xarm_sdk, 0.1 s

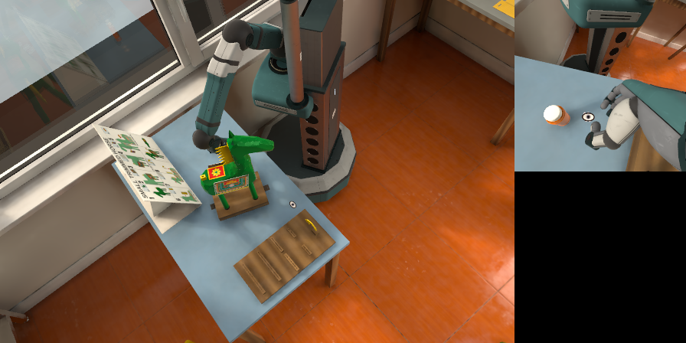R 171 438 788, 46 1 -89, -71 -59 -38, 19, tips 17 23 107, 17 70 108, 6 43 74. Base. Camera -455 1047 2108, 30 -38 -88, -91 -39 -14
arm.set_servo_cartesian([170.7, 438.1, 788.3, -156.9, -15.4, -56.7])
arm.set_gripper_position(166)
arm.move_thumb(17.0, 23.0, 106.7)
arm.move_index(17.0, 70.1, 107.9)
arm.move_middle(6.3, 43.3, 74.4)
base.move(0.0, 0.0, 0.0)

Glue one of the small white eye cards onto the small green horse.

arm.set_servo_cartesian([172.9, 435.8, 791.8, -165.0, -15.8, -44.3])
arm.set_gripper_position(170)
arm.move_thumb(17.4, 22.9, 106.9)
arm.move_index(17.1, 70.0, 107.7)
arm.move_middle(6.3, 43.4, 73.8)
